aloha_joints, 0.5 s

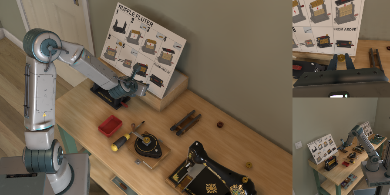R joints 4 29 -50 131 -44 -36 -132, 453 -371 189, 63 -46 -62, -59 -81 0, 24. Torso joints 562. Base. Camera -594 -313 1305, 66 -4 -75, -6 -100 0
[0.063, 0.506, -0.880, 2.290, -0.775, -0.624, -2.301, 0.22, 0.562, 0.000, 0.000, 0.000]

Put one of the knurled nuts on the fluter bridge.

[-0.477, 0.520, -1.029, 2.356, -0.287, -0.393, -2.397, 0.13, 0.562, 0.000, 0.000, 0.000]
